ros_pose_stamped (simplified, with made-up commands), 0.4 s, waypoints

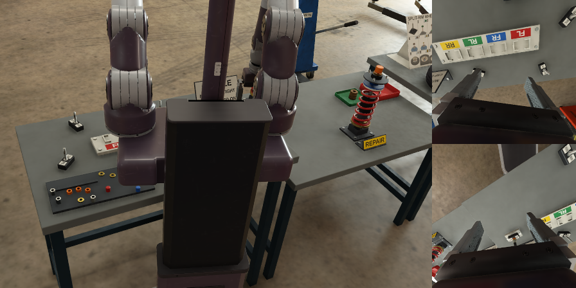R 349 -223 227, 0 0 -100, 0 100 0, 94. L 500 197 230, 0 0 -100, 0 100 0, 94. Base. Camera -898 162 1013, 78 -17 -60, -14 -99 9
right_pose: {position: {x: 0.3492, y: -0.2231, z: 0.2272}, orientation: {x: 0.000, y: -1.000, z: -0.001, w: 0.001}}
right_gripper: {position: 0.0940}
left_pose: {position: {x: 0.4998, y: 0.1974, z: 0.2305}, orientation: {x: 0.000, y: -1.000, z: -0.001, w: 0.002}}
left_gripper: {position: 0.0940}
base: {forward: 0.0000, left: 0.0000, turn_left: 0.000}

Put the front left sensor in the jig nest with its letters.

right_pose: {position: {x: 0.3480, y: -0.2233, z: 0.2276}, orientation: {x: 0.000, y: -1.000, z: 0.000, w: 0.001}}
left_pose: {position: {x: 0.4986, y: 0.1972, z: 0.2311}, orientation: {x: 0.000, y: -1.000, z: 0.000, w: 0.000}}
base: {forward: 0.0200, left: -0.0122, turn_left: -0.164}
